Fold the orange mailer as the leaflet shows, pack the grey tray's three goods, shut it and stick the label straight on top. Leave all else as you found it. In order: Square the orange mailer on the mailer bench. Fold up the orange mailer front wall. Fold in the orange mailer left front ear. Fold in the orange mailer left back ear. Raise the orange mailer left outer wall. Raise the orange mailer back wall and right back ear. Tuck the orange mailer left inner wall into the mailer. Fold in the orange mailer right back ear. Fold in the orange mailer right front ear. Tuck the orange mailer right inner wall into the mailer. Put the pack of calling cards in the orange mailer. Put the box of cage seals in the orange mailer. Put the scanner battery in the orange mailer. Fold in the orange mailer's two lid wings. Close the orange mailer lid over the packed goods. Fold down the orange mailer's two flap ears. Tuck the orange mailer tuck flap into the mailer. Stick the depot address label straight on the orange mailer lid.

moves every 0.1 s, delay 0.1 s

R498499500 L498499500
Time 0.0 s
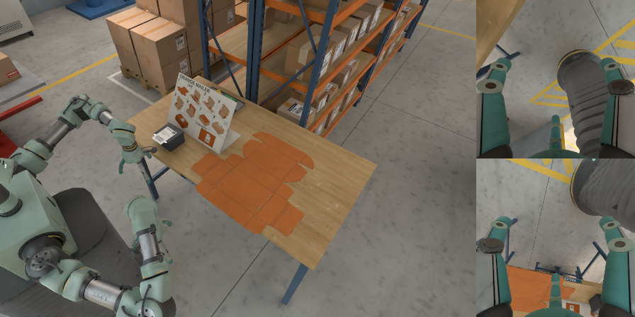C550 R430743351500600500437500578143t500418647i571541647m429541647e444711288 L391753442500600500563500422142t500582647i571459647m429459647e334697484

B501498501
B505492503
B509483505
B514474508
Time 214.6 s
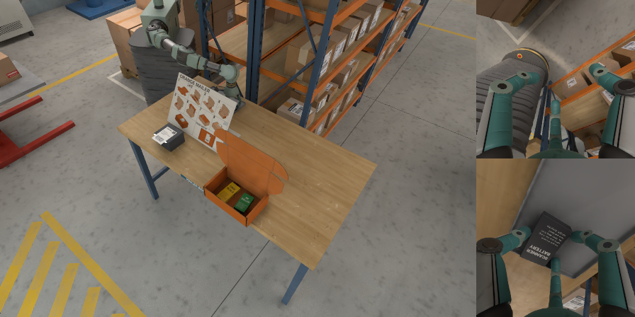C550 R494785596500600500557500582066t500448647i530518647m470517647e428714618 L434745845500600500573500569077t500566646i532482646m468481646e386715888

Ri495497500m504498500
Ri495497500m504498500
Ri495497500m504498500
Ri495497500m504498500
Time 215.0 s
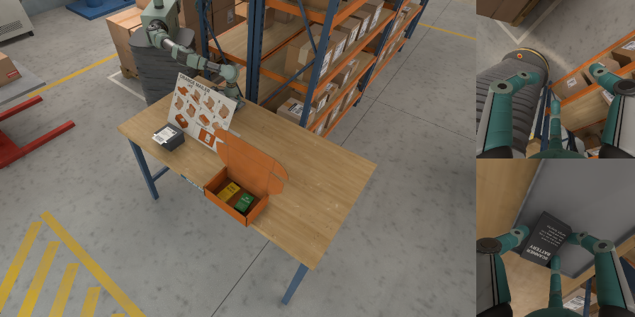C550 R494785596500600500558500582059t500445647i525514647m475514647e428714618 L434745845500600500573500569077t500566646i532482646m468481646e386715888

Ri495497500m504498500
Ri495497500m504497500
Ri495497500m504497500
Ri495497500m504497500
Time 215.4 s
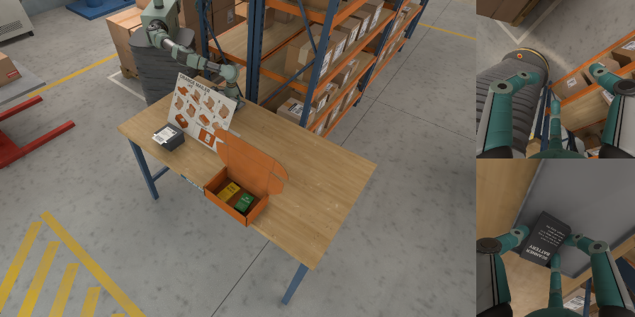C550 R494785596500600500557500582052t500445647i519511647m480512647e428714618 L434745845500600500573500569077t500566646i532482646m468481646e386715888

Ri495497500m504498500
Ri495497500m505498500
Ri495497500m505498500
Ri499499499m505497500
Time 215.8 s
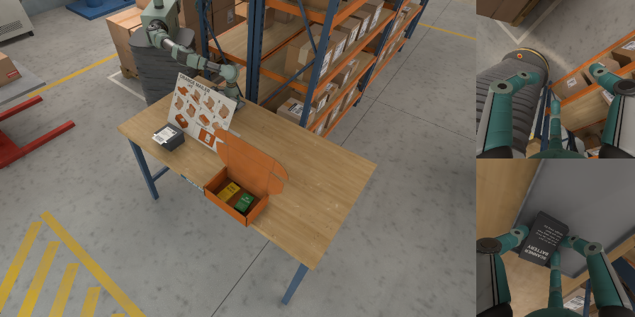C550 R494785596500600500558500582044t500445647i514508647m484509647e428714618 L434745845500600500573500569077t500566646i532482646m468481646e386715888

Rm505497500
Rm505497500
Rt500501500i499500500m501499500
Rt500506500i494497498m504497497
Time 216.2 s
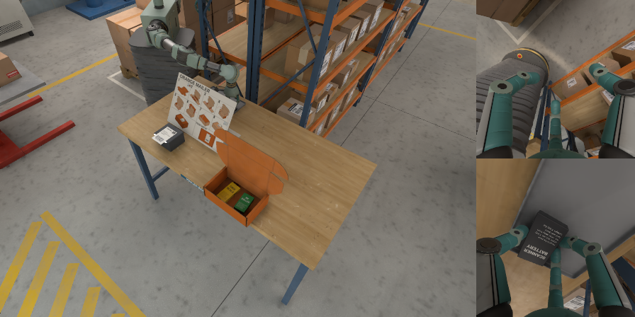C550 R494785596500600500558500582040t500444647i513507646m490506647e428714618 L434745845500600500573500569077t500566646i532482646m468481646e386715888

Rt500510500i490494495m509494494
Rt500512499i488493493m512493492
Ri492494495m509493494
R499497500t500512499m507492495
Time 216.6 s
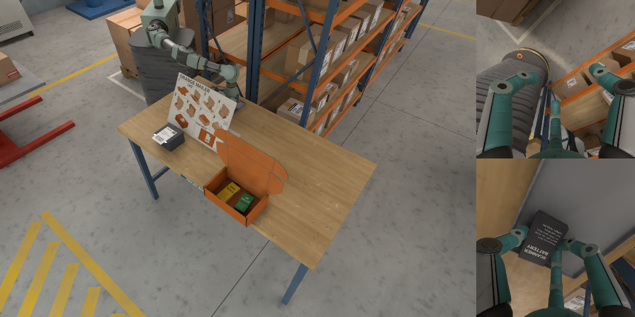C550 R494785595500600500558500582032t500446647i507506644m494506645e428714618 L434745845500600500573500569077t500566646i532482646m468481646e386715888

R499491500i494494496
R499483500
R499470501
R497459502
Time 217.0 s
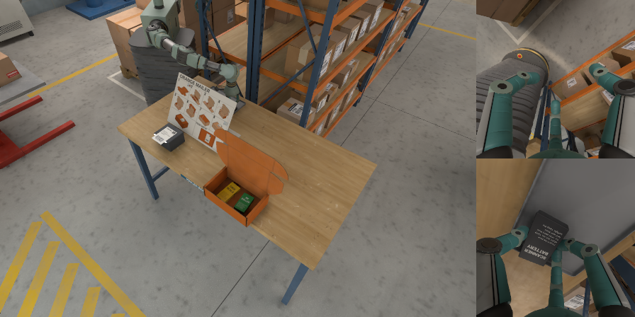C550 R494784595500600500557500582032t500447647i507506644m494506645e428713618 L434745845500600500573500569077t500566646i532482646m468481646e386715888

R491452507
R482453513500499500500i494493496m506491495
R471462522500495500500
R462472528500491500500
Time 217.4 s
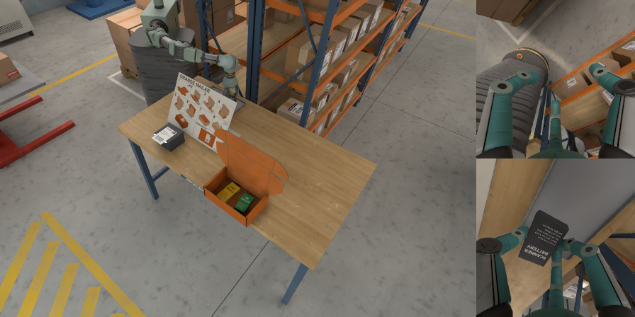C550 R492767598500600500557500582032t500447647i507506644m494506645e423704615 L434745845500600500573500569077t500566646i532482646m468481646e386715888

R455481534500486501500
R452485537501484501500i495493497m505491496e457490481
R451487539501482501500e459496483
R451487539501482500500e463498486
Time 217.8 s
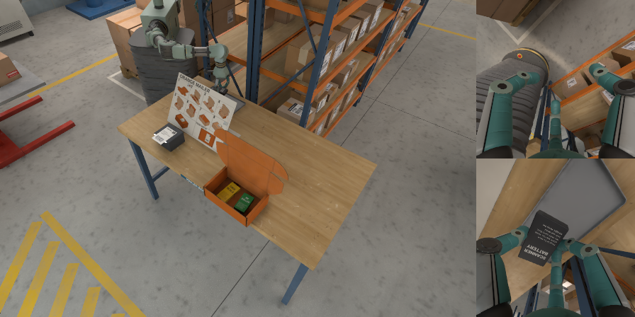C550 R477759609500600499544500590032t500446647i507505645m494506645e406698607 L434745845500600500573500569077t500566646i532482646m468481646e386715888

R450487539500482501500
R450487539500482501500
R450487539501482501500
R451487538501482501500
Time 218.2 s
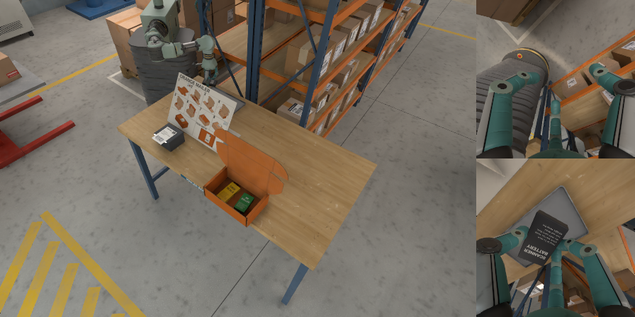C550 R459755624500600499523501597032t500446647i507505645m493505645e392698602 L434745845500600500573500569077t500566646i532482646m468481646e386715888

R451487538501482501500i497493496m505490495
R451487538500482501500
R450487539500482501500
R453487536501483500500
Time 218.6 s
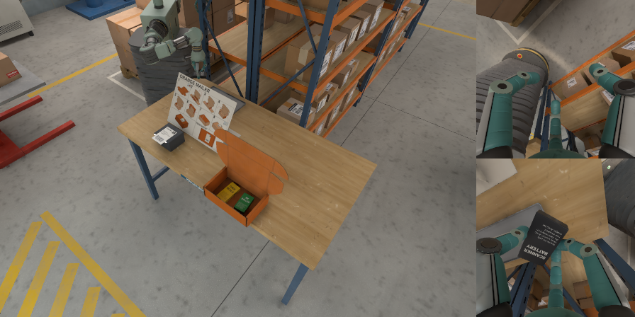C550 R441751638500600500501500600032t500446647i507505645m493505645e383701600 L434745845500600500573500569077t500566646i532482646m468481646e386715888

R467491525501489501500
R484495512501495501500i497493497m504491496
R496498503
hold
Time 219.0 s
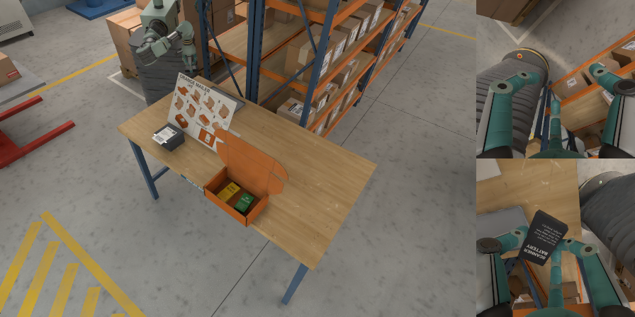C550 R429747648500600500485500599032t500446647i507505644m493505645e380701599 L434745845500600500573500569077t500566646i532482646m468481646e386715888

hold
hold
B499498500
Ri498493498m503491496 B496494501
